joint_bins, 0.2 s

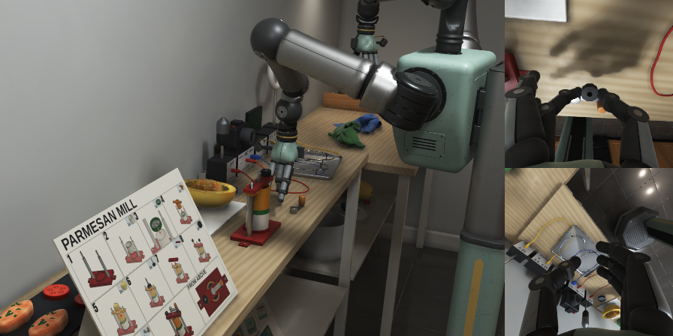R joints -11 137 5 97 -71 44 -42, 456 -500 320, 0 1 -100, -90 44 0, 24, tips 0 -22 144, 23 20 146, 0 20 146, -23 19 146. L joints 111 11 -123 107 -57 11 -78, 464 35 59, 0 1 -100, 14 -99 -1, 21, tips 0 21 144, 23 -79 145, 0 -17 146, -23 -85 143. Torso joints 751. Base. Camera -343 1678 697, 46 -83 -30, -87 -50 5

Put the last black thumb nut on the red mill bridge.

128 128 128 128 128 127 128 48 128 128 128 128 128 128 128 128 128 128 128 128 144 135 136 136 121 142 142 12 128 128 128 128 128 128 128 128 128 128 124 126 129 128 128 128
